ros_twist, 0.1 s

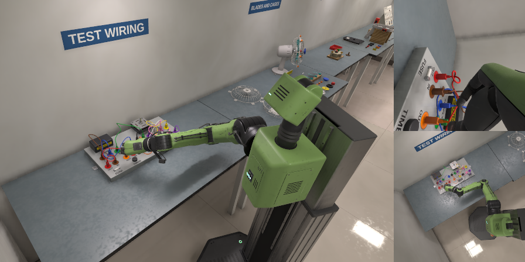R 501 -463 104, 20 -73 -65, 98 15 14, 15, tips 15 26 124, 15 68 125, 6 43 74, -10 40 66. Base. Camera 547 499 957, -29 -74 -61, -95 31 9

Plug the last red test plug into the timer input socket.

twist: {linear: {x: 0.027, y: 0.001, z: -0.039}, angular: {x: 0.07, y: 0.25, z: -0.19}}
gripper: {position: 0.014}
thumb: {thumb_x: 0.000, thumb_y: 0.000, thumb_z: 0.000}
index: {index_x: 0.000, index_y: 0.000, index_z: 0.000}
middle: {middle_x: 0.000, middle_y: 0.000, middle_z: 0.000}
ring: {ring_x: 0.000, ring_y: 0.000, ring_z: 0.000}
cmd_vel: {linear: {x: 0.000, y: 0.000}, angular: {z: 0.00}}
